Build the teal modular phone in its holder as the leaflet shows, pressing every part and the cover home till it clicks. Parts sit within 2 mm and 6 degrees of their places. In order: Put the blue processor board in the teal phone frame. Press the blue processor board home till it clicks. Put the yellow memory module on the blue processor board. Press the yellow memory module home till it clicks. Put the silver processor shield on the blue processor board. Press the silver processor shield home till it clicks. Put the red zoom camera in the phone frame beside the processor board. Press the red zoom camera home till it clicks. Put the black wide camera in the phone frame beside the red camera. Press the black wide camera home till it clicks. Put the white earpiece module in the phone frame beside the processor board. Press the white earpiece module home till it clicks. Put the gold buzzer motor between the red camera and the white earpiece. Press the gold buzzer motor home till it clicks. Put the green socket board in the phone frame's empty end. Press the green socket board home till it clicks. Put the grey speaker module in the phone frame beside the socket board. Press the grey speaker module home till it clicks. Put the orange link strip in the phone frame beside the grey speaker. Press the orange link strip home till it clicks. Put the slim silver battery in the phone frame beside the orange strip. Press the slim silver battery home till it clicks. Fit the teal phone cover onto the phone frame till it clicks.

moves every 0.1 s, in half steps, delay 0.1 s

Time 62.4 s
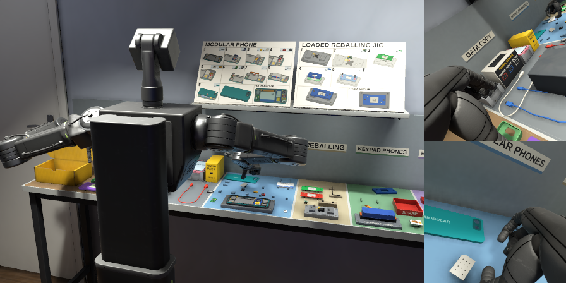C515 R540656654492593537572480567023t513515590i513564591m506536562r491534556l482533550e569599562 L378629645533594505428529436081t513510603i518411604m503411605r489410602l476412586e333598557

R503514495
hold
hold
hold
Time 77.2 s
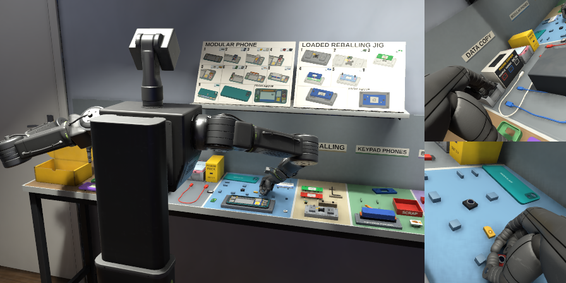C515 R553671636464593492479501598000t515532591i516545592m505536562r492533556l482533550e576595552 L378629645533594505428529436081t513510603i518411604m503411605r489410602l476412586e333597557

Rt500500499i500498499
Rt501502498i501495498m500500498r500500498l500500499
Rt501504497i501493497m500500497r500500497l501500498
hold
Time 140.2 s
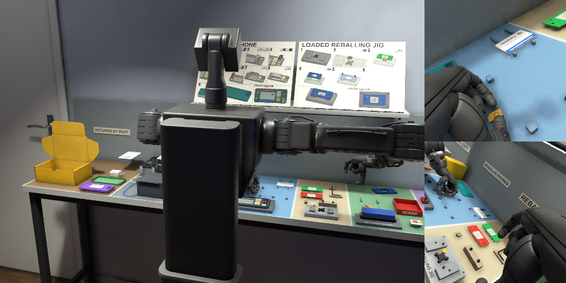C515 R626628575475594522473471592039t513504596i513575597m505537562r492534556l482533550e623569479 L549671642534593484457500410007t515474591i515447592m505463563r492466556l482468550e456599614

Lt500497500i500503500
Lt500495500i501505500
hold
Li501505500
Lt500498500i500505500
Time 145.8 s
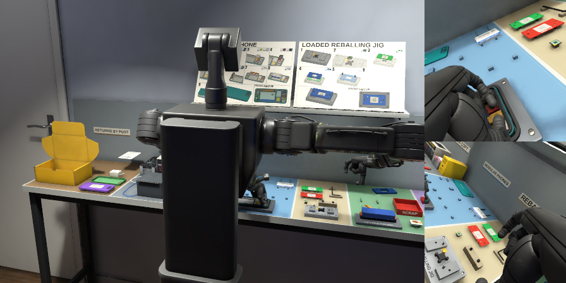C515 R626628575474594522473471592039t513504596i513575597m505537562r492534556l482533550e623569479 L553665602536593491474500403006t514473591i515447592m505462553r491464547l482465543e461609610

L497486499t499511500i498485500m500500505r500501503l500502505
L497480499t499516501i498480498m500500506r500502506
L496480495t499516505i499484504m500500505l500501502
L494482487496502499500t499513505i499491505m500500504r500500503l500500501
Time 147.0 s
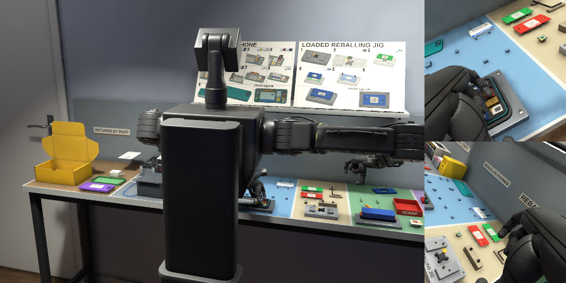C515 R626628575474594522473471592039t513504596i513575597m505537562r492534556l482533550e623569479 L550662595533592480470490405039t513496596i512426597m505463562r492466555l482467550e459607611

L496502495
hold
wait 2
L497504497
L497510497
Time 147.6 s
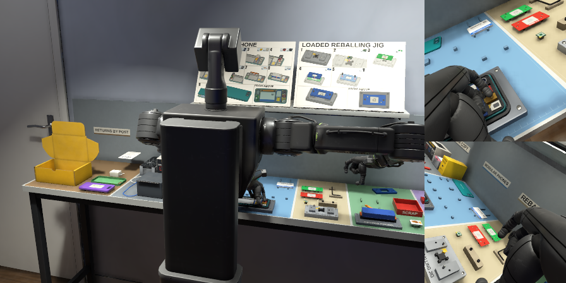C515 R626628575474594522473471592039t513504596i513575597m505537562r492534556l482533550e623569479 L549662594533592479470489405039t513496596i512426597m505463562r492466555l482467550e459607611

L499514496
L499514498
L499516496
L499518496
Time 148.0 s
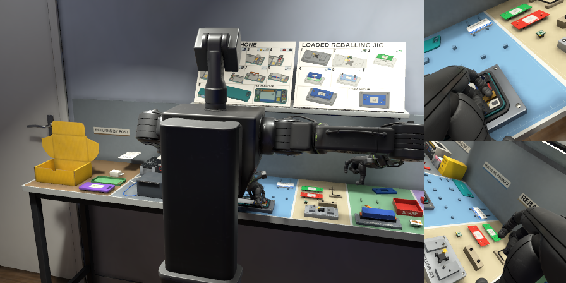C515 R626628575475594522473471592039t513504596i513575597m505537562r492534556l482533550e623569479 L549663594533592480470490405039t513496596i513426596m505463562r492466555l482467550e459608610

hold
Li500499502
L499514496i499498503
hold
Li499498504
L499510496t500497497i499503498
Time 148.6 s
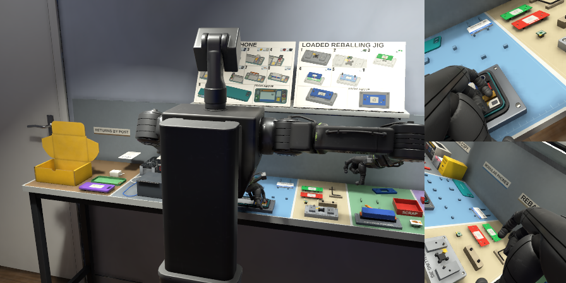C515 R626628575475594522473471592039t513504596i513575597m505537562r492534556l482533550e623569479 L549664594534592481471491405039t512496596i513427595m505463562r492466555l482467550e459609610

L499494496t500495495i499505496e502488506
L494474500
L476450510500502500500t500496497i500505498
L451444522506502498500t501495498i501504499
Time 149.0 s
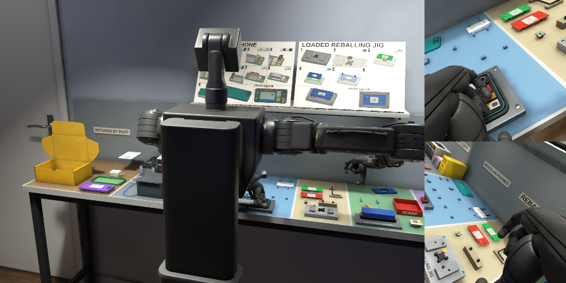C515 R626629575474594522473471592039t513504596i513575597m505537562r492534556l482533550e623569479 L549662594533592480470490405032t513491592i513431592m505463562r492466555l482467550e460608610

L424454537511500496500t501496499e421466515
L404470548515500495500i500501500e399468508
R497498499 L392484556517500494500t500497500i500503500r500500499l500500499e382466499
L389492559515502495500t500499500i500501500r501500500l501500500e374468486
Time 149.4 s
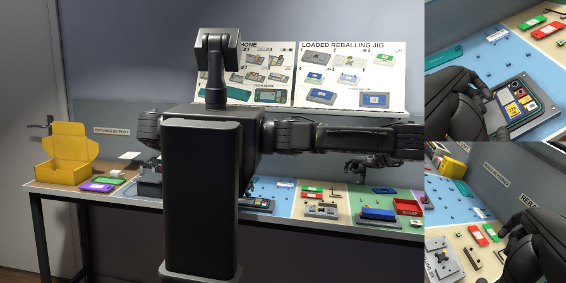C515 R626628575474594522473471592039t513504596i513575597m505537562r492534556l482533550e623569479 L536654601535593486470497405026t513487590i513434591m505463562r492466555l482467550e447602613

L387496560511502496500t500499500i500503499r500500499e371464477
L387500560506504498500i500499500r500500501e371460466
L389502559500504500500i500499500e381456459
L393506558496506501500e395454454
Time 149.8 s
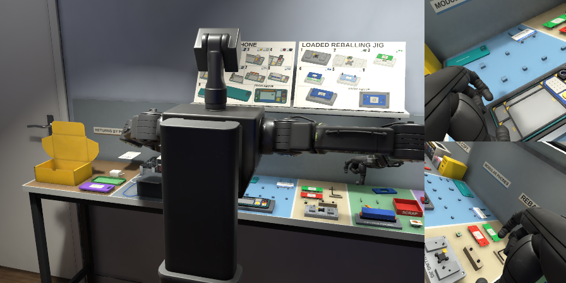C515 R626628575474594522473471592039t513504596i513575597m505537562r492534556l482533550e623569479 L516654612537593491468504405024t513486590i513436591m505463562r492466555l483467550e424595609

L402512553e412460455
L417518548496504501500
L440528534
L461534521497502503500
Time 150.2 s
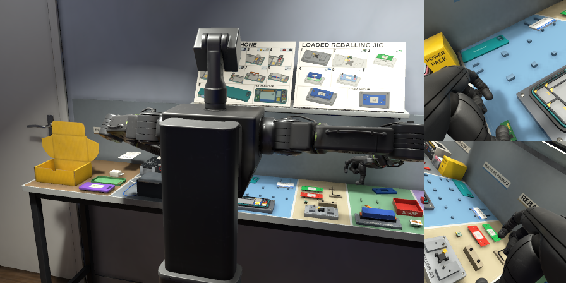C515 R626628575474594522473471592039t513504596i513575597m505537562r492534556l482533550e623569479 L500656621536593488465501406024t513486590i513435591m505463562r492466556l483467550e407588602

L480528509
L490514503
hold
hold
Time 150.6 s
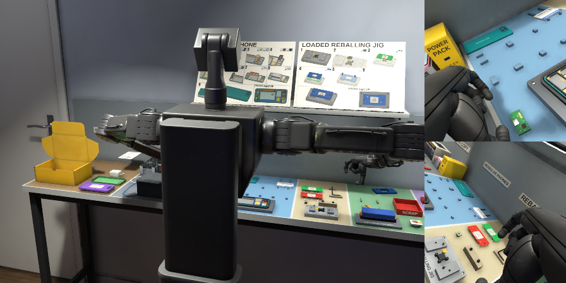C515 R626628575474594522473471592039t513504596i513575597m505537562r492534556l482533550e623569479 L496661623535593487465500406024t513486590i513435591m505463562r492466556l483467550e404589600

hold
hold
hold
L501500497
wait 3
L511510494
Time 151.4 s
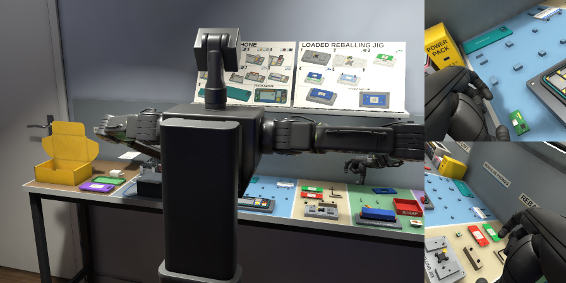C515 R626628575475594522473471592039t513504596i513575597m505537562r492534556l482533550e623569479 L497661623535593487465500406024t513486590i513435591m505463562r492466556l483467550e405589600

L522524491
L527540487
L525546488
L516544491
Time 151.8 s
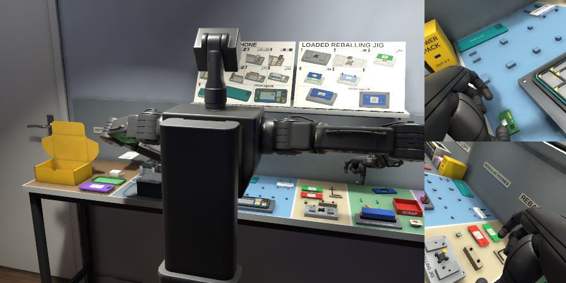C515 R626628575475594522473471592039t513504596i513575597m505537562r492534556l482533550e623569479 L500666622534593487465500406024t513486590i513435591m505463562r492466556l483467550e408592601

L507534496
L501522497
hold
hold
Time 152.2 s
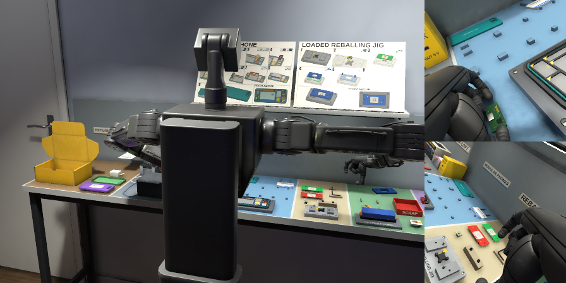C515 R626628575475594522473471592039t513504596i513575597m505537562r492534556l482533550e623569479 L502672621535593487465500406024t513486590i513435591m505463562r492466556l483467550e411597602

L497498499
hold
Lt500498500i500503500
Lt501496500i501505500
L496500499
Li500505500
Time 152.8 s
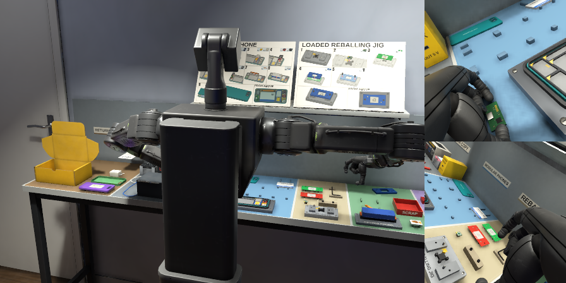C515 R626628575475594522473471592039t513504596i513575597m505537562r492534556l482533550e623569479 L502672621535593487465500406020t514483590i514438591m505463562r492466556l483467550e411597602

Lt500498500i500505500
Li500505500
Lt499500499i500501499r500500499
Lt500497499i501503498m500500498r500500498l500500498
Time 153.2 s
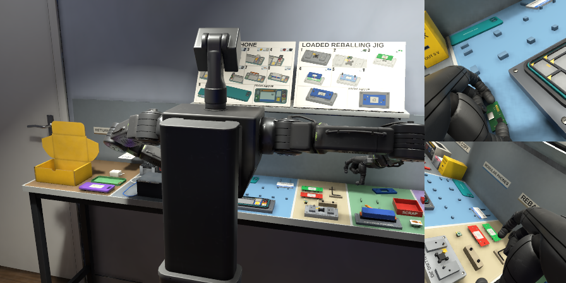C515 R626628575474594522473471592039t513504596i513575597m505537562r492534556l482533550e623569479 L502671621535593487465500406018t514483591i514442592m505463562r492466556l483467550e411597602

L497498499t500495499i501505498m500500497r500500497
L499486498t500496499e501490504
L501474497t500494498i501507498m500500497r500500498l500500498e500482506
L510458492499498498500t500496499i500505499m500500497r500500498e503478510
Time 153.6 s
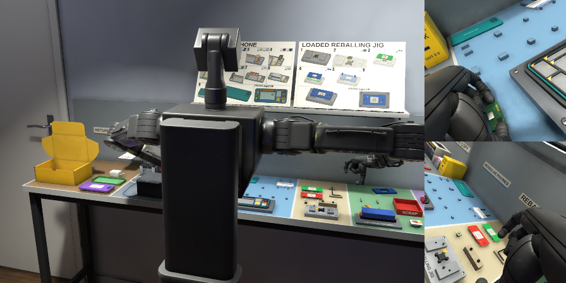C515 R626628575475594522473471592039t513504596i513575597m505537562r492534556l482533550e623569479 L502670621534593487465500406018t514482591i514441591m505463559r492466553l482467548e410597602

L522452484499496498500t500498499i500504499r500500498l500500498
L543456471500494500500m500500498r500500498
L563466461500492500500r500499498l500499499
L572476456500490500500
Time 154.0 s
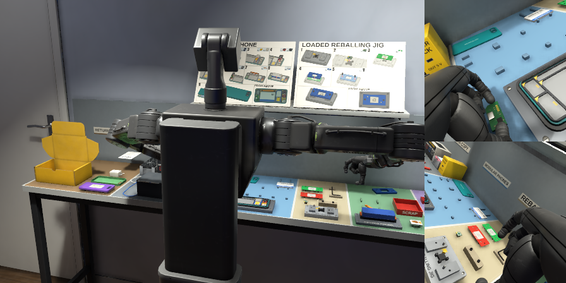C515 R626628575475594522473471592039t513504596i513575597m505537562r492534556l482533550e623569479 L507663618535593488467500405018t514482591i514441592m505463556r492466551l482467546e412594604

L570484456500490500500e572528527
L554498466t500497499e563526519
L538512475502496499500l500500499e548524512
L518514486
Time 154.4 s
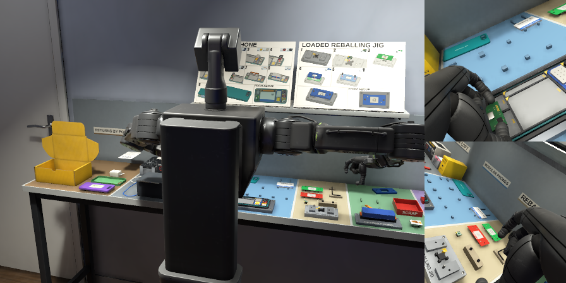C515 R626629575474594522473471592039t513504596i513575597m505537562r492534556l482533550e623569479 L519661611535593489472500404018t514482591i514441592m505463556r492465550l482466546e424599608

hold
hold
hold
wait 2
L497508499
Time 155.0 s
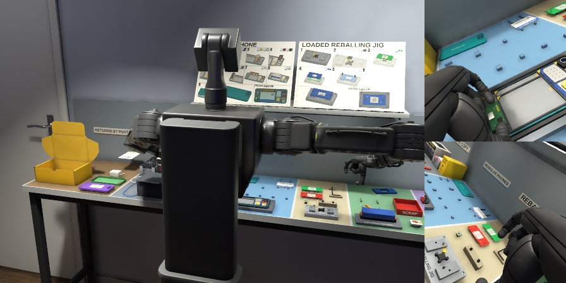C515 R626628575474594522473471592039t513504596i513575597m505537562r492534556l482533550e623569479 L521663610536593490473500404018t514482591i514441592m505463556r492465550l482466545e427601609

L496514499
L496516499
L496514499
hold
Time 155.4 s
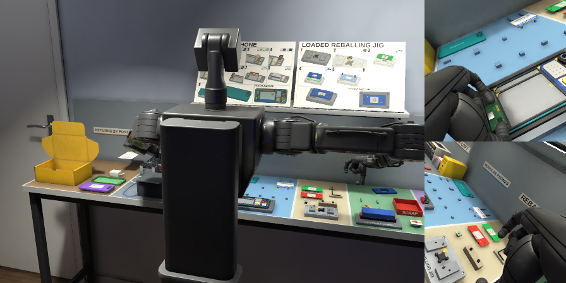C515 R626628575474594522473471592039t513504596i513575597m505537562r492534556l482533550e623569479 L520665610536593490473500404018t514482591i514441592m505463556r492465550l482466545e427602608

L497504499
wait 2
Lt500498499i501502499
Lt499500500i500501500
Lt500501500i500499500
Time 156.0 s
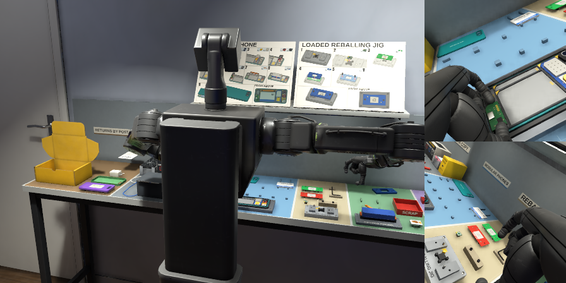C515 R626628575474594522473471592039t513504596i513575597m505537562r492534556l482533550e623569479 L520666610536593490473500404018t514482591i514441592m505463556r492465550l482466545e427603608

Lt500502500i500498500
Lt500503500i500497500
Lt499504500i499497500
hold
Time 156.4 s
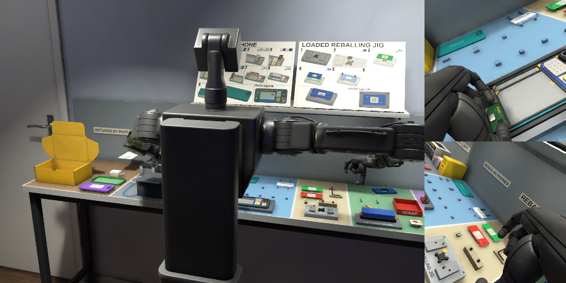C515 R626628575474594522473471592039t513504596i513575597m505537562r492534556l482533550e623569479 L520666610536593490473500404021t514484591i514439592m505463556r492465550l482466545e427603608

Lt499503500
Li500499500
Lt500500501i500499500m500500501r500500501l500500501
Lt500498500m500500504r500500503
Lm500500505
